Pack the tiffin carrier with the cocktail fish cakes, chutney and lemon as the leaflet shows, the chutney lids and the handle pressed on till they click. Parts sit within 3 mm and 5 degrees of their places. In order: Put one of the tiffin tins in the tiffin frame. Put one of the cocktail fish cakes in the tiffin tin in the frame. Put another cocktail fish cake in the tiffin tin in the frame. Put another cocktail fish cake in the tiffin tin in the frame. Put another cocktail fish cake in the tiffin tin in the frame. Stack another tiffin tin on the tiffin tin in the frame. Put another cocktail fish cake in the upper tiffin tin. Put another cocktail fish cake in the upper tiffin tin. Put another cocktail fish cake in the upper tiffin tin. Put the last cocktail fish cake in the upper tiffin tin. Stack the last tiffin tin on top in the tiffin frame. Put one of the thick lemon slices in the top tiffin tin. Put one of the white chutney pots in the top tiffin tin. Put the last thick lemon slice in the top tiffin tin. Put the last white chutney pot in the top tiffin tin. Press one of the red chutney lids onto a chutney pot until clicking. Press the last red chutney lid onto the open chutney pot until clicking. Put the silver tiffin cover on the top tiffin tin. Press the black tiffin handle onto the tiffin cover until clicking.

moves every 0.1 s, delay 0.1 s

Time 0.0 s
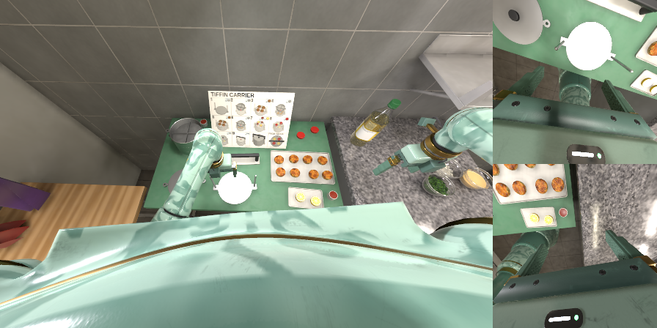C563 R620624303500600499600500507110e633561233 L474650311501600500600499508110e443611247

hold
Le489499505
Le473497514
Le463493521
R499499500 Le460489525
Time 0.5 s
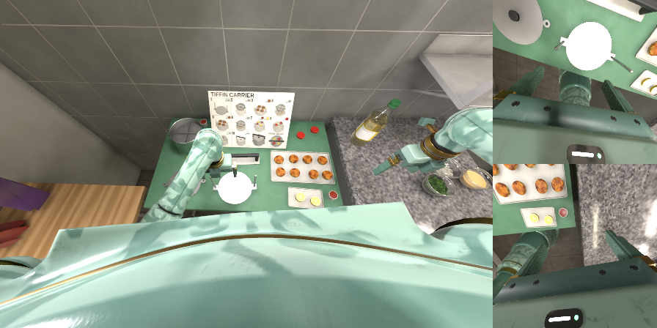C563 R620624303500600499600500507110e633561233 L474650311500600500600500508110e438611250

L500499500500500499500e462484527
L500499500e465481528
Le468478529
Le472475529
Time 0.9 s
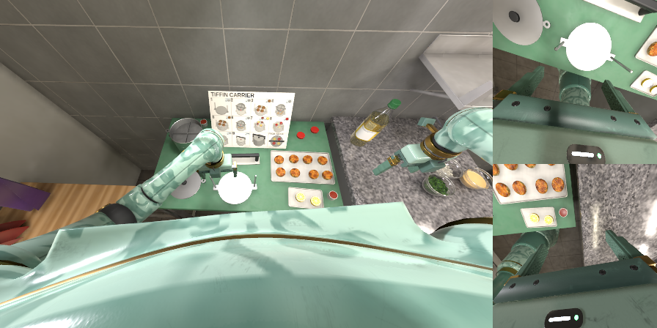C563 R620624303500600499600500507110e633561233 L474650312500600501600500508110e422605261

Le476473529
Le480471529
Le484470528
Le488468527
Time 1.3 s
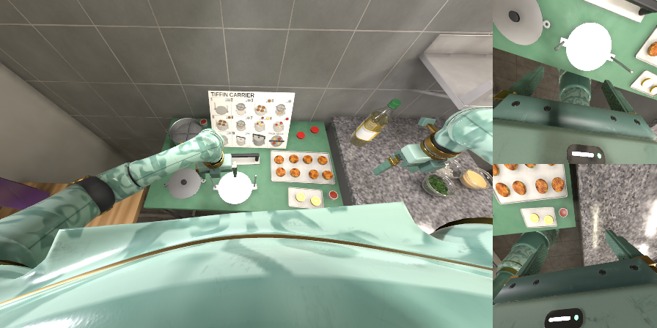C563 R620624303500600499600500507110e633561233 L474650311500600501600500508110e411593274

Le492467527
R492498504500500500460 L493495504499500499460e490471520
R477495512500500500460 L481488513499500499460e485478509
R468493516500500500460 L474483518499500500464
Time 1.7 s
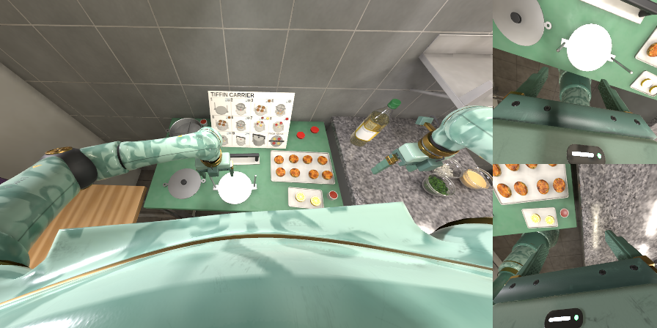C563 R617624305500600499600500507093e633560235 L471648313500600500600500508081e406580284

R467492516500500500482e504479531 L475481517
R470493515e499494527 L477480516
R469491516e493516523 L477476516
R463489519e487531526 L476469517
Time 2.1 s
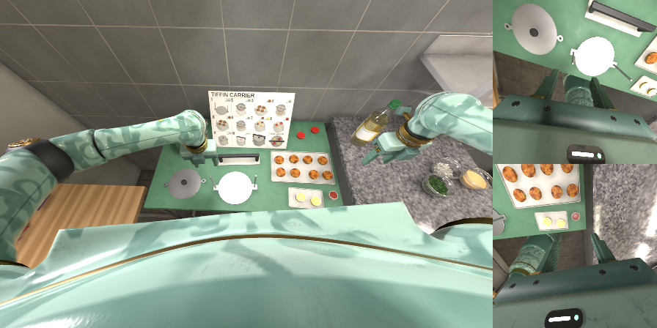C563 R604621312501600499600499507060e635553247 L460640321501600500600499508060e399572285

R458487522e482533532 L475464517
R456485524e479528536 L475461517
R457482524501500500500e478520539 L477458515
R458480522e478511540 L481456513
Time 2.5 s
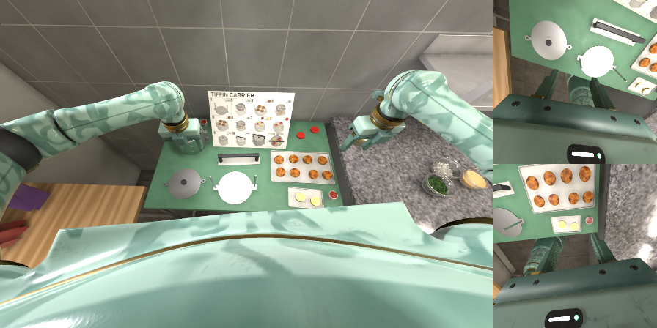C563 R585615322500600499600500507060e628566261 L450623328501600500600499508060e392563285

R459478521e477504540 L484454511
R461476521e476498540 L486453510500500501500
R462474520 L488452508
R463471519 L490451507
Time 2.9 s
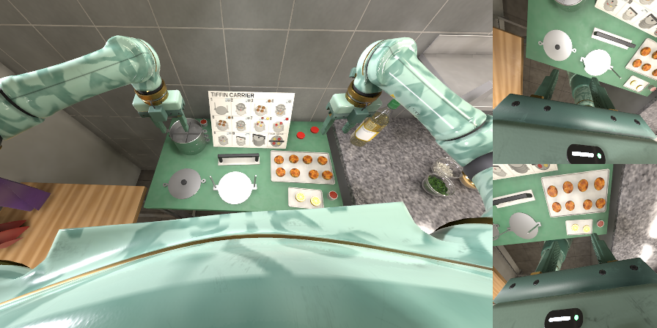C563 R569607330500600500600500507060e617569280 L443606333500600501600500508060e387551285

R465467518 L492451506
R468463516 L494451504
R472460514 L496450503
R476458511e486460523 L497450502
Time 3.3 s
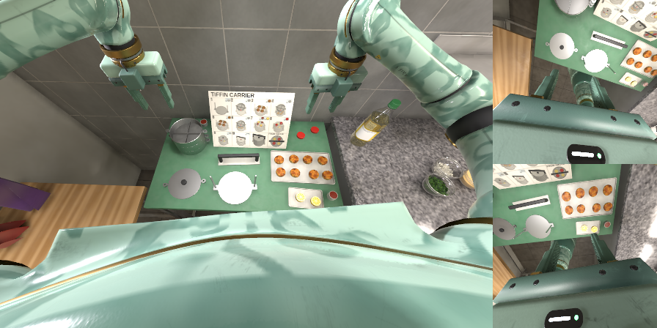C563 R552590339501600500600499507060e607559296 L439581335500600500600500508060e386537286

R480455509e489453518 L498453501
R485452507e490451513 L499458500
R490453505e492455507 L499469500e503486500
R494458502e494462503 L500486500e502490499
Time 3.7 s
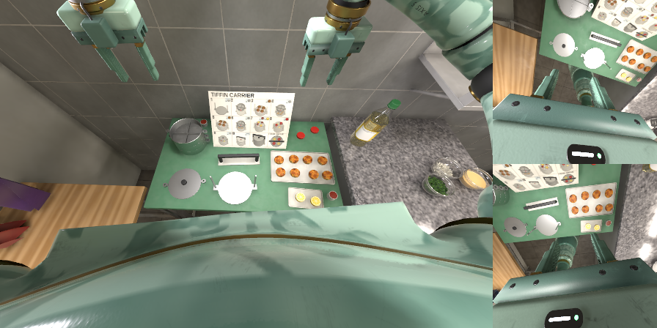C563 R545573343501600500600499507060e601539304 L438563336500600500600500507060e387524286

R497469501e498472499
R500485500
hold
hold
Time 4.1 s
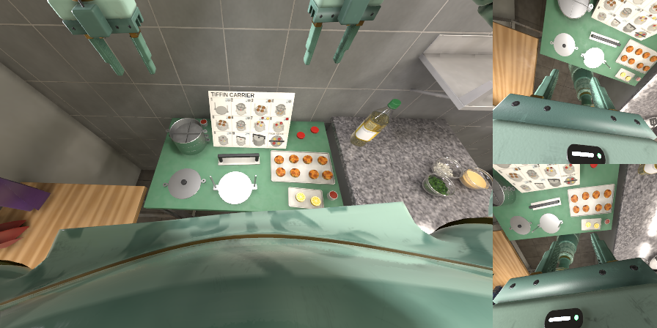C563 R543559344500600500600500507060e600526305 L438559336500600500600500508060e388521286

hold
L500500499
R500502499 L500503499
R500506500e502499498 L500506499e500501498
R500510500e502499497 L500509500e500502498
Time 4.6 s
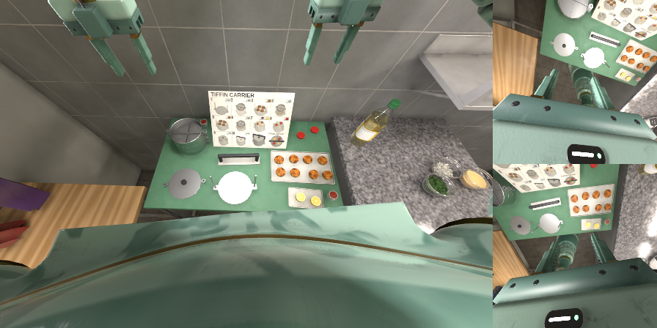C563 R543560344500600500600500507060e600527305 L438560336500600500600500508060e388521286

R500513499e502504497 L500512500e500507498
R500515499e502508498 L500515499e500511499
R500519500e501512498 L500519499e499514499
R500521500e501514499 L500522500e499516499
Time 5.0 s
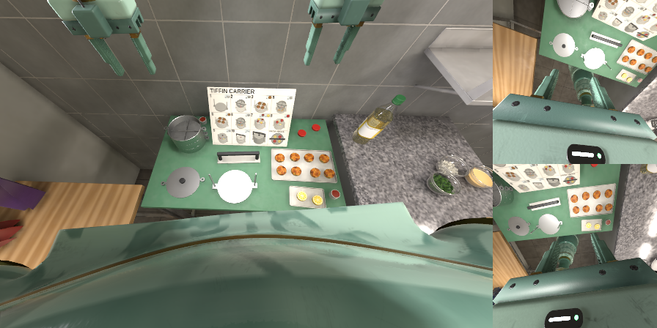C563 R543559344500600500600500507060e600522303 L438559336500600500600500508060e388518285

R500524500e502517499 L500525500e499519500
R500523500e502516499 L499523500e499518500
R500520499e501515499 L500519499e499517499
R500519499e501516500 L500519499e500518500
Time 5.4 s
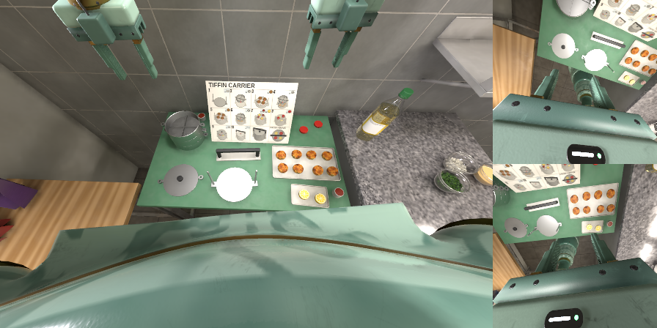C563 R543561344500600500600500507060e601522303 L438561335500600500600500507060e387518284

R500520499e501517500 L500520499e499518500
R500518500e501516500 L500518500e499516500
R500517500e501515500 L500517500e500515500
R500519499e501517500 L500519500e499518500
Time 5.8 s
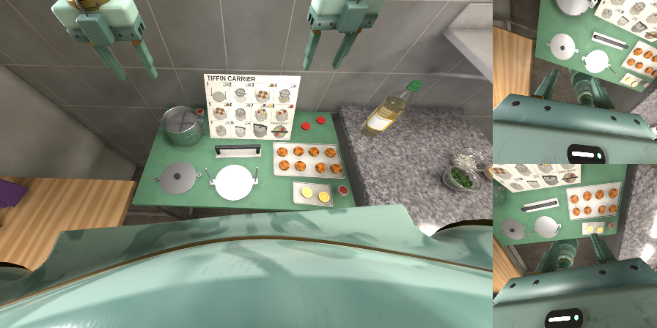C563 R543561343500600500600500507060e602519302 L438561335500600500600500508060e387516284

R500521499e501518501 L500520499e499520501
R500518500e501516501 L500518499e499517501
R500514500e500514501 L500515500e500514500
R500517499e501516501 L500518500e500517501
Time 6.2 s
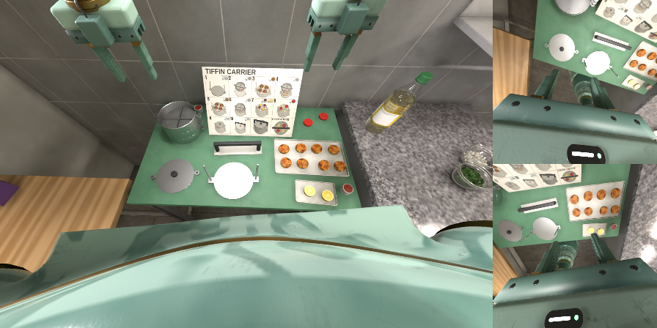C563 R543562342500600500600500507060e602518301 L438562334500600500600500507060e387516283

R500520499e501518501 L500520499e499518501
R500519500e501517501 L500519500e499518501
R500519500e501517501 L500518500e499518501
R500521500e501518501 L500520499e499519502
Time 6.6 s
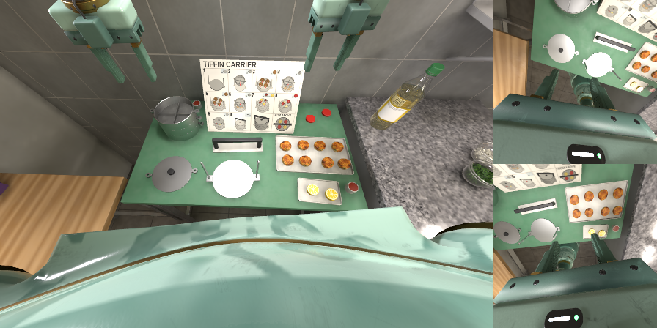C563 R543561340500600500600500507060e602517300 L439561332500600500600500508060e387515282

R500520499e501519502 L500521499e499519502
R500519499e501518502 L500520500e499518502
R500519500e501517502 L500518500e499518502
R500519500e501517502 L500518499e499518502
